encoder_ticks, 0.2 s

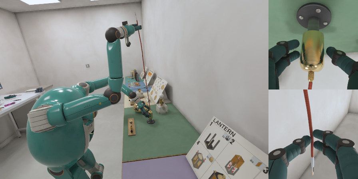R joints 107 3 17 85 -144 72 92, 519 74 781, 57 79 24, -82 57 6, 2, tips 0 -12 146, 12 7 148, -12 7 147. L joints 78 74 -87 101 -119 24 125, 588 245 81, 60 -35 -72, 49 87 -1, 48, tips 0 33 146, 12 -33 147, -12 -33 147. Torso joints 473. Base. Camera 453 -738 643, 1 95 -30, 99 -5 -10
3270,2082,2237,3012,409,2871,3099,2,0,-12,146,12,7,148,-12,7,147,2930,2893,1062,3199,696,2319,3470,48,0,33,146,12,-33,147,-12,-33,147,473,0,0,2048

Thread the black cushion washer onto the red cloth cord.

3270,2083,2237,3013,410,2871,3100,0,0,-3,143,12,0,145,-12,1,145,2929,2893,1062,3200,694,2319,3472,51,0,35,146,12,-33,147,-12,-33,147,473,0,0,2048
